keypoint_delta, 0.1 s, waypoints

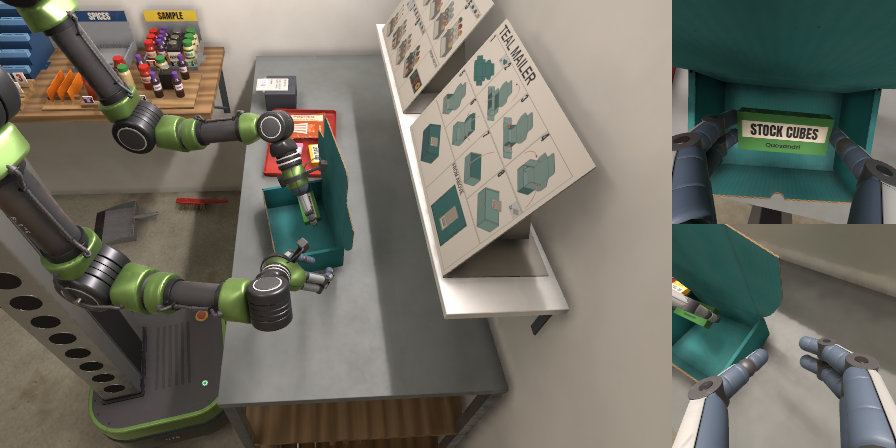R -24 811 549, 55 64 53, 69 0 -72, 34, tips 0 -26 146, 12 25 146, -12 25 147. L -53 866 786, 26 96 6, 24 0 -97, 94, tips 0 56 145, 12 -55 147, -12 -55 147. Base. Camera 1806, 2 77 64, 100 -2 0

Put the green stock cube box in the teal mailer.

R500500501497500502503500496t500499500i500499499m500499499 L500550500497500514503500486t500490500i500509501m500508500 B500500500
